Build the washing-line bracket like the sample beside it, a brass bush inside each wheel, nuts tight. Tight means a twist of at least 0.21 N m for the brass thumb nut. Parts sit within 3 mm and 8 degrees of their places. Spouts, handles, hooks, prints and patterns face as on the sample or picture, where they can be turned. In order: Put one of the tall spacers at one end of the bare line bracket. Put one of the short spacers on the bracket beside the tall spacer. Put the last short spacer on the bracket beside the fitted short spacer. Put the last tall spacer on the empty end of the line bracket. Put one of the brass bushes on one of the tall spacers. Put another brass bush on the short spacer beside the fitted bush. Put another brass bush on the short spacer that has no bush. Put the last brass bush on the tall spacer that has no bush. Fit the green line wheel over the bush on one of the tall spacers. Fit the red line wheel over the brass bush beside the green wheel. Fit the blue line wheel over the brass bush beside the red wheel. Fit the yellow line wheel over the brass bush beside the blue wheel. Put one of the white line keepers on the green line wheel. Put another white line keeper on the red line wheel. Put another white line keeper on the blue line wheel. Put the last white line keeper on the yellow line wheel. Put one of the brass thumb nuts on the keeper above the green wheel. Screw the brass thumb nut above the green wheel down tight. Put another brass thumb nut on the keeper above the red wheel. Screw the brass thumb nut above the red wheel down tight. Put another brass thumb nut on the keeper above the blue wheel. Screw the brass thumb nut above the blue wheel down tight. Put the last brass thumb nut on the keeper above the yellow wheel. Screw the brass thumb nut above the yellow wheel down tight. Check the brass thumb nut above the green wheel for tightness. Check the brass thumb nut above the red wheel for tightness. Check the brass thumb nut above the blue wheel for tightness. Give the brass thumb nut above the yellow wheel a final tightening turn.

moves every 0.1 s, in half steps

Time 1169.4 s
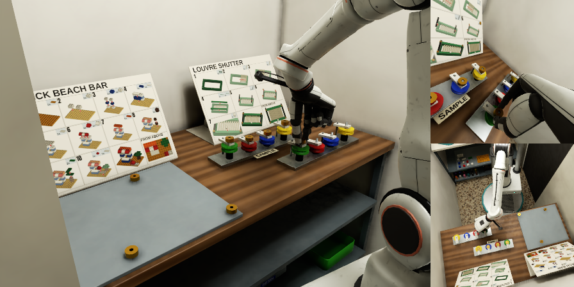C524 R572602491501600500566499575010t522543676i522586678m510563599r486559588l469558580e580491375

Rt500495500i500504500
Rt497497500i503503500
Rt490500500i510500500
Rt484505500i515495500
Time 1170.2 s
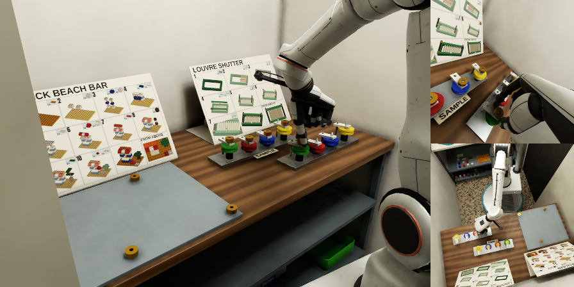C524 R572602491501600500566499575001t504550676i540580678m509563599r486559588l469558580e580491375

Rt509510499i494489497
Rt509506500i495493498
Rt510505499i495493498
Rt511505499i494494497
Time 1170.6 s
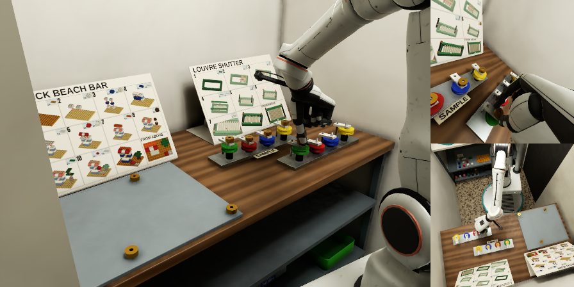C524 R572602492501600500566499575000t507550676i537580678m510563599r486559588l469558580e580491375

Rt512505498i494493497
Rt512506498i493493497
R501500498t513508497i493492496
Rt512509497i493491496
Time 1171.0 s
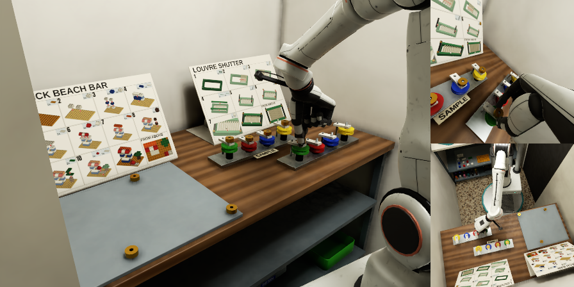C524 R572602492501600500566499575007t514545676i529584679m509563599r486559588l469558580e580491375

Rt511511497i495490497
hold
Rt504499500i498502500
Rt502496499i499505499
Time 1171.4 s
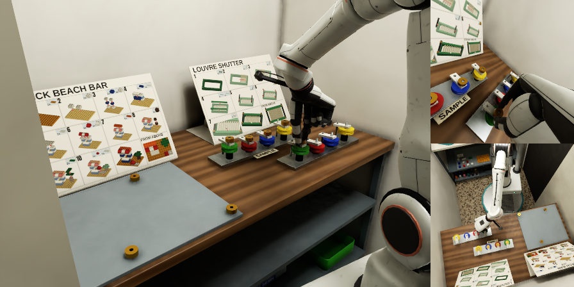C524 R572602491501600500566499575011t521543677i523586679m510563599r486559588l469558580e580491375

Rt500496499i501504499
Rt493498500i507502500
Rt486503500i513497500
Rt483507500i515493500
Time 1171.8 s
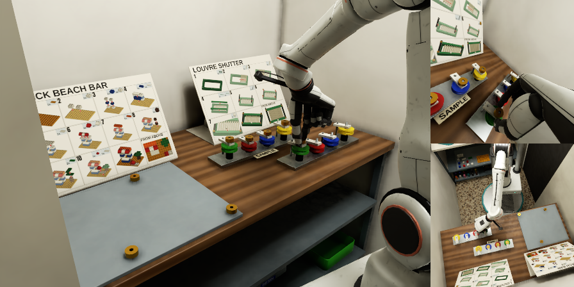C524 R572602491501600500566499575015t514540676i530589678m510563599r486559588l469558580e580491375

Rt488509500i511491500
Rt497509500i503492499
Rt505511499i496490498
Rt509511499i494489497
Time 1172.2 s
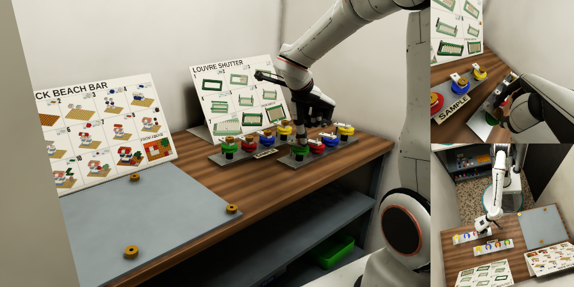C524 R572602491501600500566499575000t505550676i539579678m510563599r486559588l469558580e580491375

Rt509507500i495492498
Rt509506499
Rt510506499i494493497
Rt511505498i493493497
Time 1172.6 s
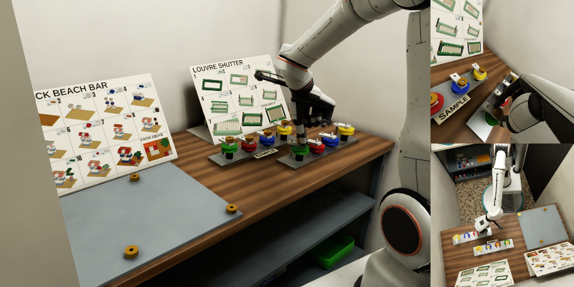C524 R572602492501600500566499575001t507550676i536580679m510563599r486559588l469558580e580491375

Rt513506498i493493496
Rt513507497i493492496
Rt513509497i493491496
Rt512510497i494490497
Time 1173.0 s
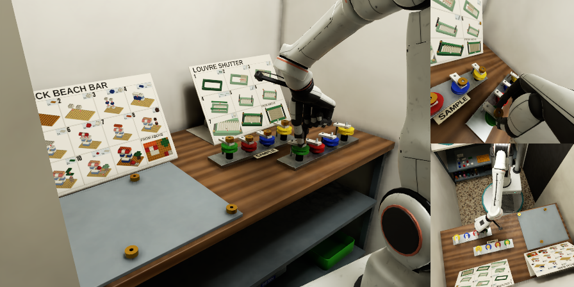C524 R572603491501600500566499575009t515544676i527585679m510563599r486559588l469558580e580491375

Rt511512497
Rt505500500i498500500
Rt502497500i499503500
Rt501496499i500504499
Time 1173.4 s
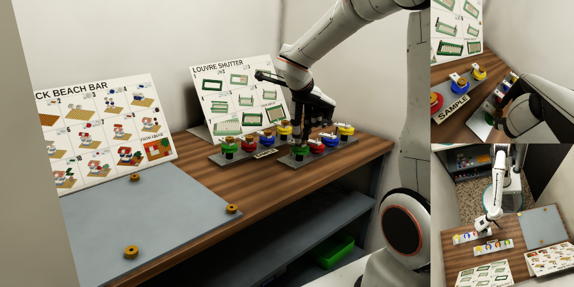C524 R572602491501600500566499575013t521542677i522588679m510563599r486559588l469558580e580491375

Rt496497499i504502499
Rt489501500i511499500
Rt483506500i515495500
Rt485509500i514492500
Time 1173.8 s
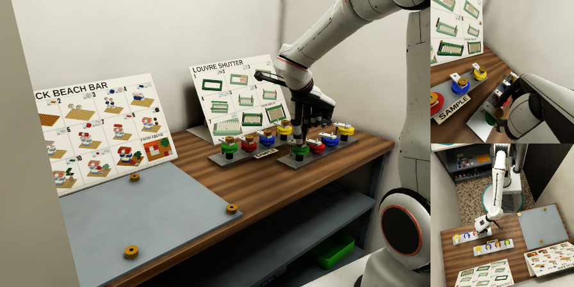C524 R572602491501600500566499575013t511541676i533588678m510563599r486559588l469558580e580491375

Rt493509500i507492500
Rt502510500i499490499
Rt508511499i494488497
Rt510507499i494491497
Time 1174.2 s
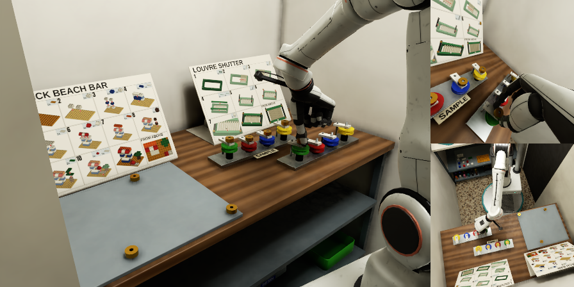C524 R572602491501600500566499575000t505551676i539579678m510563599r486559588l469558580e580491375

hold
Rt510506499i495493497
Rt510506499i494493497
Rt511506498i493493496
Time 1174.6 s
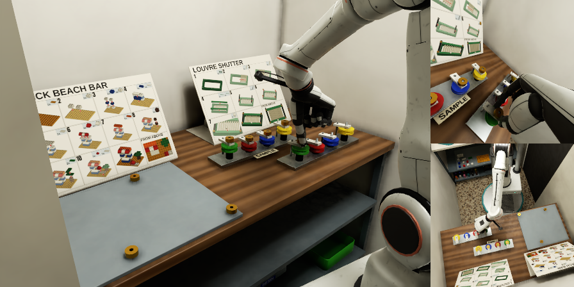C524 R572602491501600500566499575002t509548677i536581679m510563599r486559588l469558580e580491375

Rt512507497i492493496
Rt512508497i493492496
Rt512509497i494490497
Rt510510497i496490497
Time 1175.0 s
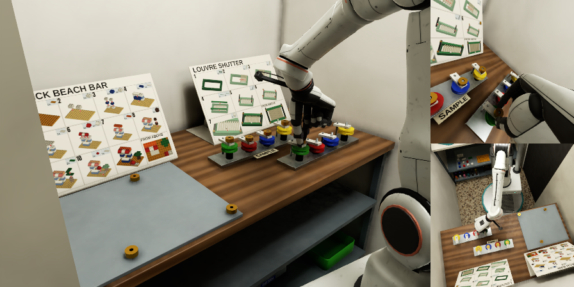C524 R572603491501600500566499575009t517544676i526585678m510563599r486559588l469558580e580491375

Rt505499500i496500500
Rt502498500i498502500
Rt501496500i499505500
R501500498t498497499i502503499
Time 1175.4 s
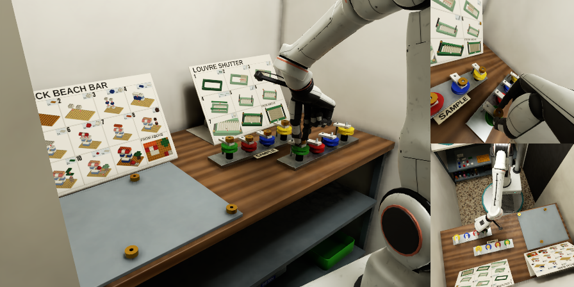C524 R572602492501600500566499575013t521541676i522588679m510563599r486559588l469558580e580491375

Rt492499500i508501500
Rt485504500i514497500
Rt484508500i516493500
Rt490509500i510492500
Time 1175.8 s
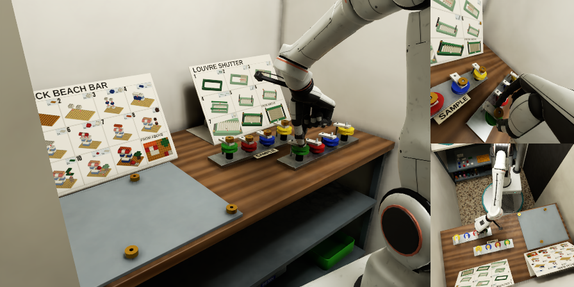C524 R572603491501600500566499575010t507543676i537586679m510563599r486559588l469558580e580491375

Rt499509500i502491499
Rt506511499i495489497
Rt509511499i494488497
Rt509506500i495492498
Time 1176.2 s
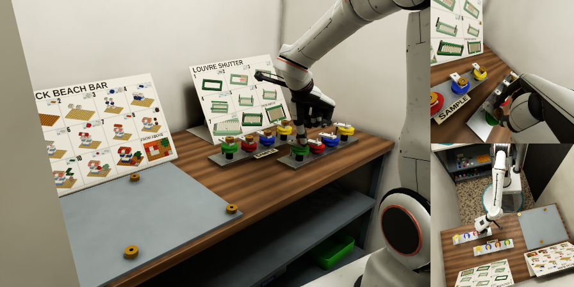C524 R572603491501600500566499575000t506551676i538579678m510563599r486559588l469558580e580491375

Rt509505499i495493497
Rt510505499i494493497
Rt511506498i493493497
Rt513506498i493493497
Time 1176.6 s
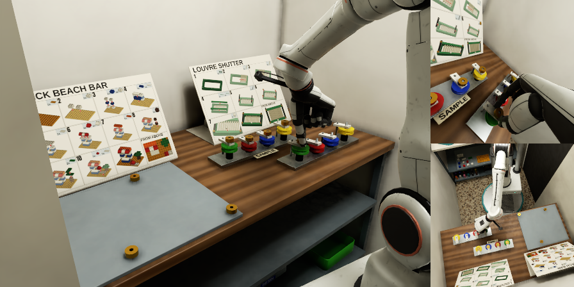C524 R572603492501600500566499575003t509548677i534582679m510563599r486559588l469558580e580491375

Rt513507497i493492496
Rt513509497i493491496
Rt512511497i495490496
Rt510512497i497489497
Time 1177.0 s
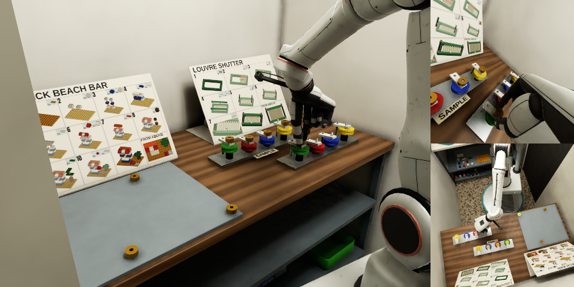C524 R572603491501600500566499575010t518543677i524586679m510563599r486559588l469558580e580491375

Rt504499499i498501499
Rt502496499i499504499
hold
Rt495498500i505502500
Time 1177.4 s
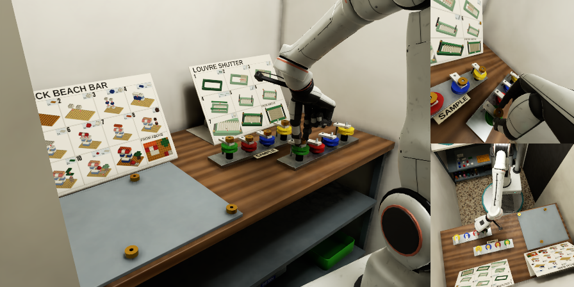C524 R572603491501600500566499575015t522540676i522589678m510563599r486559588l469558580e580491375

Rt487502500i512498500
Rt483507500i516494500
Rt486509500i513492500
Rt495509500i505491500
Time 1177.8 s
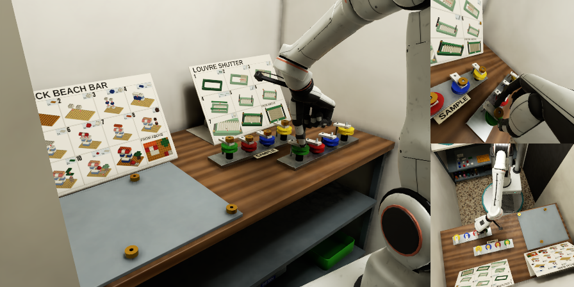C524 R572603491501600500566499575008t504545676i539584678m510563599r486559588l469558580e580491375

Rt504510500i498490499
Rt509511499i494488497
Rt510507499i494491497
hold
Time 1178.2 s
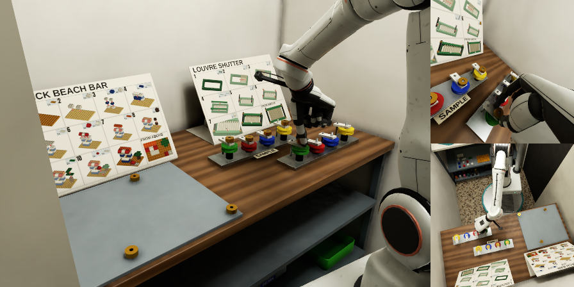C524 R572603491501600500566499575000t506551676i538579678m510563599r486559588l469558580e580491375

Rt510506499i494492497
Rt511506499i494493497
Rt512507498i493493496
Rt512507497i493492496
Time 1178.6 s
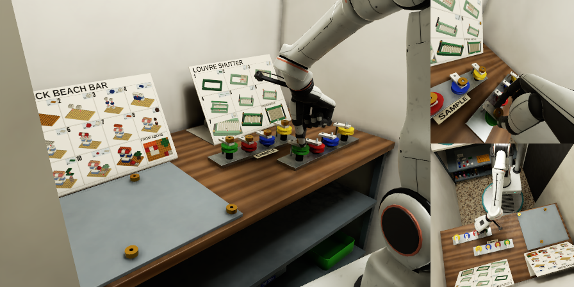C524 R572603491501600500566499575005t511547677i533583679m510563599r486559588l469558580e580491375

Rt512508497i493491496
Rt511510497i494490497
Rt509511497i495489497
Rt504499500i496500500
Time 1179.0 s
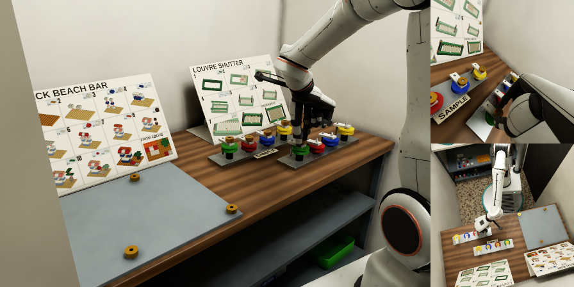C524 R572603491501600500566499575009t520544677i524586679m510563599r486559588l469558580e580491375

Rt502497499i498503499
Rt501495499i500504499
Rt497497500i503503500
Rt490500500i510501500
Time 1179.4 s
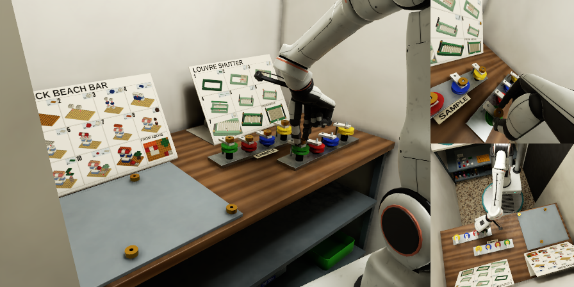C524 R572603491501600500566499575016t521539676i523589678m510563599r486559588l469558580e580491375

Rt484505500i515496500
Rt484509500i515492500
Rt491509500i508492500
Rt501510500i500491499
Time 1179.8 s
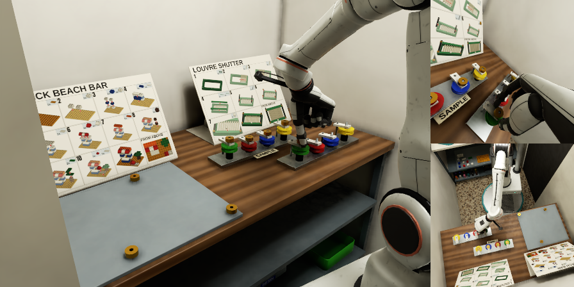C524 R572603491501600500566499575005t503547676i540583678m509563599r486559588l469558580e580491375

Rt508511499i495489497
Rt509510499i494489497
Rt509506499i495492497
Rt510505499i495493497
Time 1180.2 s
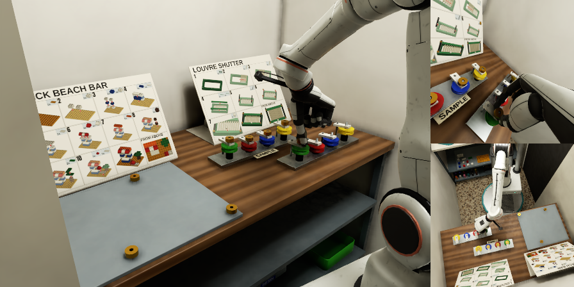C524 R572603491501600500566499575000t506551676i538579678m510563599r486559588l469558580e580491375

Rt511505499i494493497
Rt511505498i493493497
Rt513506498i493493497
Rt513508497i493492496
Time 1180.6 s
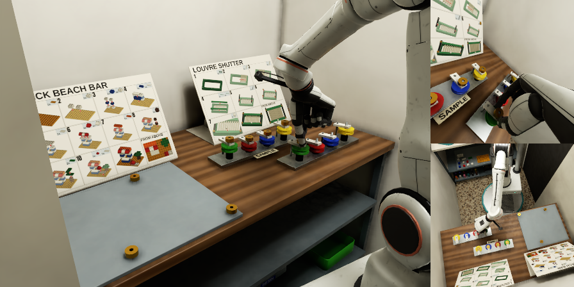C524 R572603492501600500566499575006t511546676i531583679m509563599r486559588l469558580e580491375

Rt513509497i494491496
Rt512511497i495490496
hold
Rt504499500i498501500
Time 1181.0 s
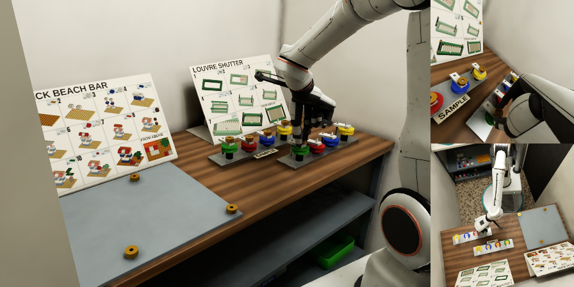C524 R572603491501600500566499575010t520543677i523586678m510563599r486559588l469558580e580491375

Rt502496500i499504500
Rt500496500i501504500
R500500500t494499500i507502500
Rt486503500i513497500
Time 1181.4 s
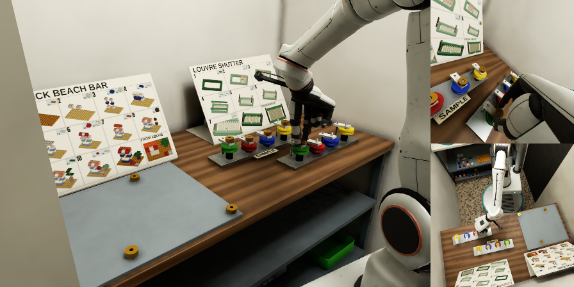C524 R572603491501600500566499575016t520539677i525590678m510563599r486559588l469558580e580491375

Rt483508500i515493500
R501498498t488509499i511491499
Rt497509499i503491499
Rt505510499i497490498
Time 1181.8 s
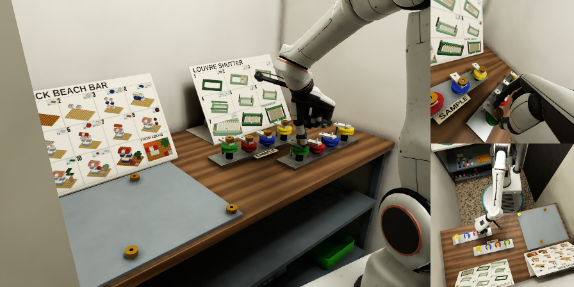C524 R572603491501600500566499575002t504548676i540581678m510563599r486559588l469558580e580491375

Rt509511499i494489497
Rt510507500i495491498
Ri495492497
Rt511506499i494492497
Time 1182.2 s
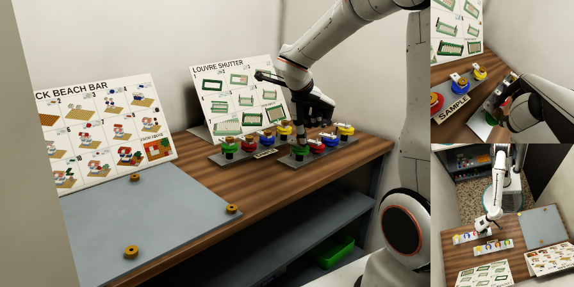C524 R572603491501600500566499575001t506549677i538580679m510563599r486559588l469558580e580491375

Rt512506498i493493496
Rt512507497i492492496
Rt512508497i492491496
Rt511509497i493490496
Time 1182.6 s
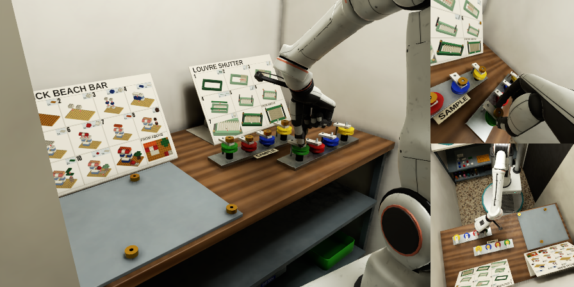C524 R572603491501600500566499575008t514545676i530584679m510563599r486559588l469558580e580491375

Rt511510497i495490496
Rt509511497i497489497
Rt503499500i497501500
Rt501496500i499504500
